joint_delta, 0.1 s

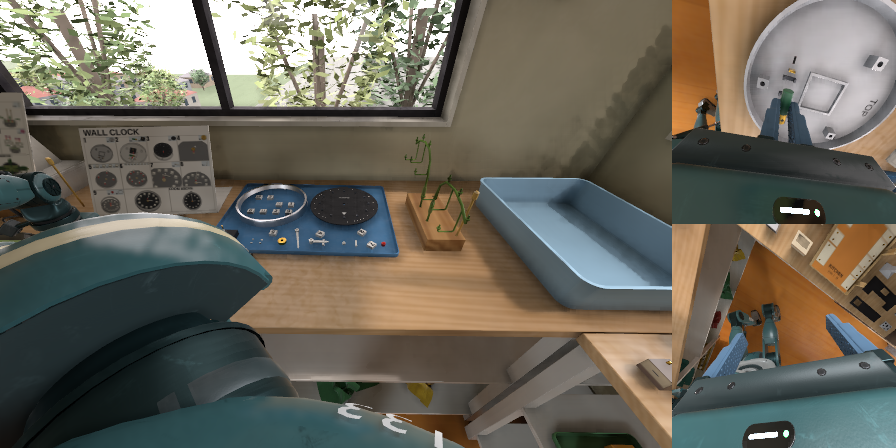R joints 153 58 -115 100 -53 114 -137, 349 -312 404, 0 0 -100, 0 -100 0, 110. L joints 69 134 -105 74 115 -65 67, -44 728 66, 1 0 -100, 72 70 1, 13. Torso joints 328. Base. Head 45 38. Camera 90 61 489, 56 56 -62, 71 -71 0

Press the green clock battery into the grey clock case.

R500500500500500500500500 L519489469490494520497487 B500500500
